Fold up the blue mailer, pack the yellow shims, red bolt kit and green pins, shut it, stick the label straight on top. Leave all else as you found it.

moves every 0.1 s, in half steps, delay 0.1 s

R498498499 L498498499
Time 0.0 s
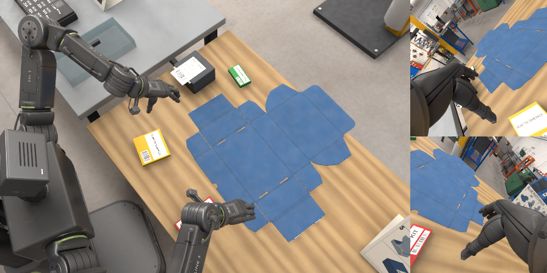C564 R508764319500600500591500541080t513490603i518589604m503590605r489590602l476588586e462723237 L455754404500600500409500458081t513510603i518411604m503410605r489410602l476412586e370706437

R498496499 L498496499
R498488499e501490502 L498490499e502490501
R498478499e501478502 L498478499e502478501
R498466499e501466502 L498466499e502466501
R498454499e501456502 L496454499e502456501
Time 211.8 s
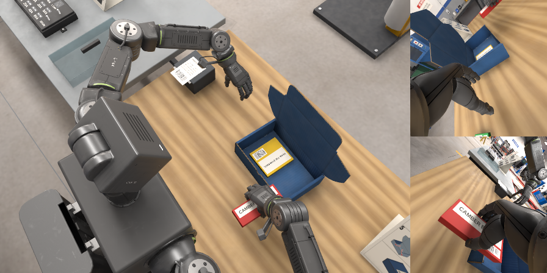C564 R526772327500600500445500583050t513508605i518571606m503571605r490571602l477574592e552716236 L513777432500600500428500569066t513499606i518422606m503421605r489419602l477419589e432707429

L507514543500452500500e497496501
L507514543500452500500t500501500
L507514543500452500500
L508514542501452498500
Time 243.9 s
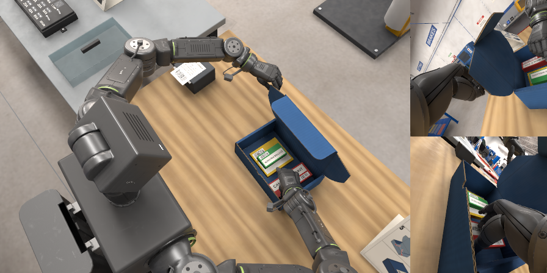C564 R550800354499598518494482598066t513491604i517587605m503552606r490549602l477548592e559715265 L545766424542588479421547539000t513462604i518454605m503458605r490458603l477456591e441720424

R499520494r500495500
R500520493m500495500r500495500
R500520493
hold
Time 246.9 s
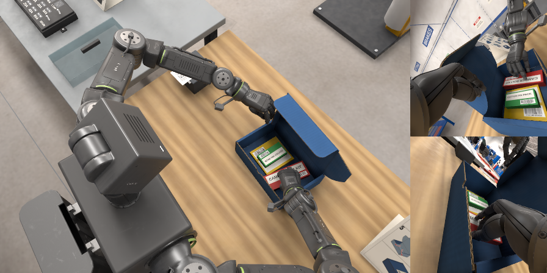C564 R551797354499598517494483598008t512532605i517565609m504542601r490564602l476566592e559712265 L536767397540589480420545540000t512455599i520457605m503461604r490458603l477456591e431714428

R521402468517500504500t504524483i499472488r500489500l500488500 L463524454498502496500
R530442462519500503500t498492504i501489498m499504504r500497500l501497500 L491518460493502486500i501497501
R526476472515500503500t498485508i502495500m499505504r500495500l501495500 L501512477t497506502
Rt498487507r500495500l501494500 L501504491
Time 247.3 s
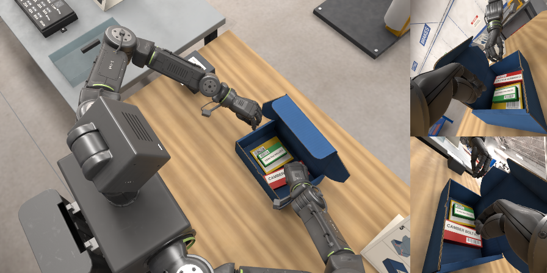C564 R553779351498597524495476597000t514547597i515552605m504536602r490556602l476558592e561700258 L527771392540589480420545540000t512456599i520457606m503461604r490458603l477456591e426714428

Rt498495503i501492499r500495500l500495500 Lt497506501
Rt500501500i500494499m500499500r500494500l500494500
R497500498t502516493i499489495m501495497r500491500l500491500
Rt504530483i498482491m501491495r500490500l500491500
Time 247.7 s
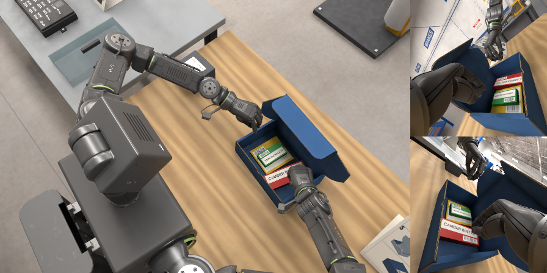C564 R555778350497596526495473596000t513535604i518545606m503542605r490552602l477553592e561700255 L527772391542588478421547540000t512457598i521456606m503462604r490458603l477456591e424717427

Rt503525487i499485493m501493496
R502496494503500499500t502514493i499490496m500496498 L501500496499500497500
R524480471517500499500t501503498i500495498m501499499 L506508484493500486500
R550462442533500500500t500496500i501498499m500501500 L510516471484500470500
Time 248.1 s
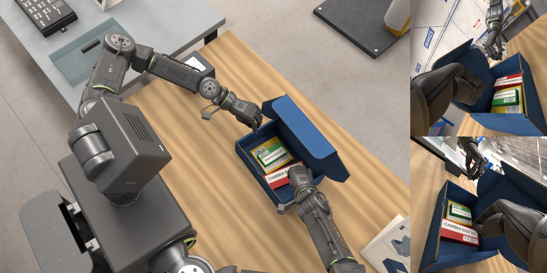C564 R555778350497596527495473596000t512541602i517545606m504540604r490542602l477544592e561700255 L528772391542588478422548540000t513457598i521454607m503462604r490458603l477456591e424718427

R571458422540500500500 L513522463481498463500
R579462413536500500500 L513522463484498466500
R584466414517500499500i500498500 L515520467494496487500e508552467
R590468415497500501500e493444474 L519516467507498512500t496504502e550464526
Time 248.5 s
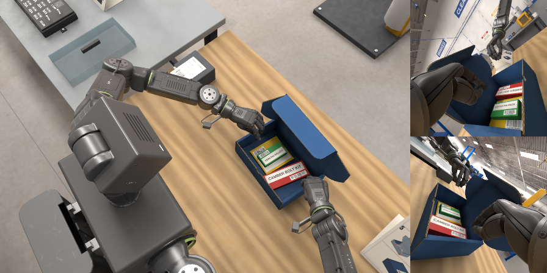C564 R565772340497589545495455589000t513537602i518545605m504540604r490542602l477544592e557701240 L530774385556577470431564535000t513457598i521454607m503462604r490458603l477456591e420737417

R591470428486500500500e499442490 L521512468514500529500e587394565
R589472442483500501500i500498499e500458500 L516510472517500535500e567412551
R590476466488500499500e506486513 L511508476519498537500e573430531
R599482503498500499500e516514542 L514510476523498542500i500501500e564468509
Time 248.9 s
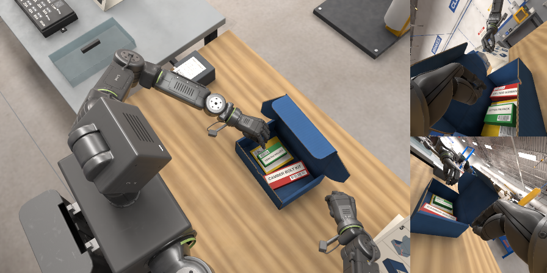C564 R578767328497590543495457590000t513537602i518545606m504540604r490542602l477544592e556693236 L534777380550582474427557538000t513457598i521454607m503462604r490458603l477456591e430728422

R601488536507500500500 L522510474526496548500e580470503
R594494560512500501500 L529512478530492549500e594458500
R563500578512500501500 L524530485524492540500i499501500e593452497
R509508595 L511564491517496525500e577474489
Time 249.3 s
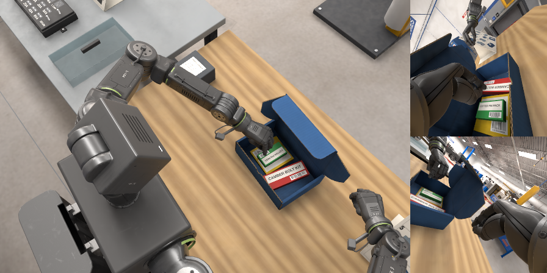C564 R597765330497590544495456590000t513537602i518545606m504540604r490542602l477544592e559696246 L536780375526595485415530544000t513457598i521454607m503462604r490458603l477456591e441722423

R472512589 L501584496e550504483
R466508559i499498499 L497576498e527524482
L494558498e511530483
R490500508 L497544498e506530484
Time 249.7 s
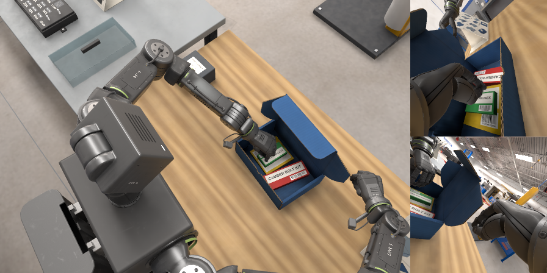C564 R598766344496589546495454588000t513537602i518545606m504540604r490542602l477544592e561700256 L537792374515599492412517544000t513457598i521454607m503462604r490458603l477456591e451721421

L497534498e502526487
L498520499e524486497
R497498501 Lt496504502e539458502
Lm500497501e544448503
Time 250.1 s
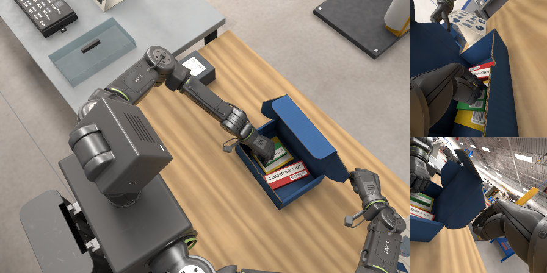C564 R597767345497589546495453588000t513537602i518545605m504540604r490542602l477544592e561700257 L537798374515598492412517544000t513457598i521454607m503462604r490458603l477456591e452724419

Le535456502
Le530466498
Le621370463
Le599396470
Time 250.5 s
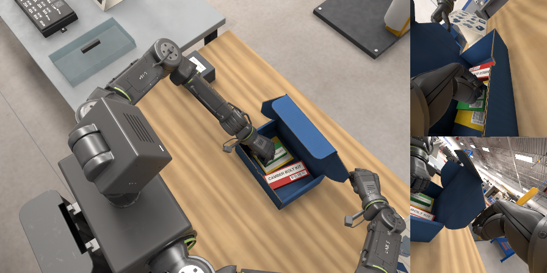C564 R597767345497588546495453588000t513537602i518545605m504540604r490542602l477544592e561700257 L537798374516598492412518544000t513457599i521454607m504462603r490458603l477456591e458716420

Ri500497499
hold
hold
hold
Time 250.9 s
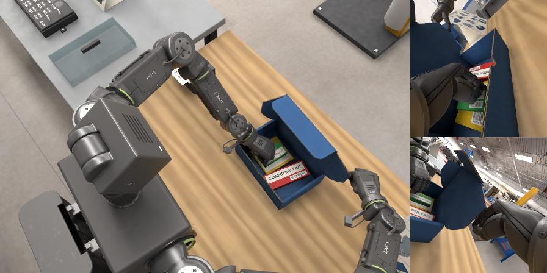C564 R597767345497588546495453588000t513537602i518545605m504540604r490542602l477544592e561700257 L537798374517598493412518544000t513457599i521455607m504462603r490458603l477456591e469705417

hold
hold
hold
hold
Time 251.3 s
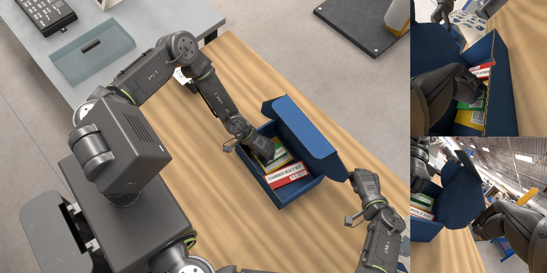C564 R597766345497588546495453588000t513537602i518545605m504540604r490542602l477544592e561700257 L537798374516598492412518544000t513457599i521454607m504462603r490458603l477456591e470703416

hold
R498498503
hold
hold
hold
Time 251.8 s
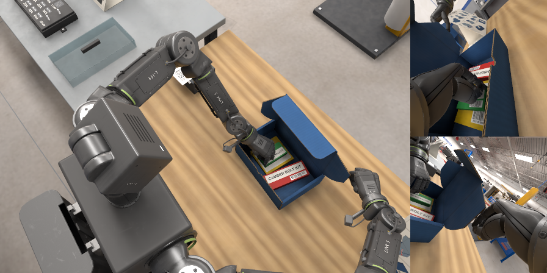C564 R597766346497588546495453588000t513537602i518545605m504540604r490542602l477544592e561700257 L537798374516598492412518544000t513457599i521454607m504462603r490458603l477456591e470703416

hold
L498508499
L498514499t496504501
L497518501
L497520501
hold
